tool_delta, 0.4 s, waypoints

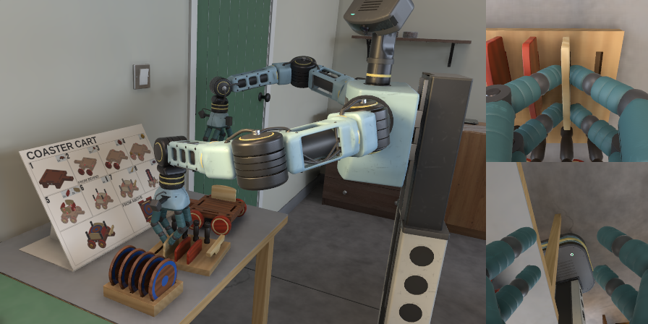R -71 375 1418, -1 100 1, 56 0 83, 47, tips 19 -32 131, 19 32 131, -19 31 131, -19 -31 131. L -153 473 914, 0 100 0, -95 0 30, 0, tips 19 7 130, 19 -9 130, -19 -8 131, -19 8 130. Base. Camera 533, 2 28 96, 100 -5 0

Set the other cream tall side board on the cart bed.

R500501500500500500499i500500500m500500500r500500500 L500500487500500500500t500473482i500538470m500540467r500462470 B500500500
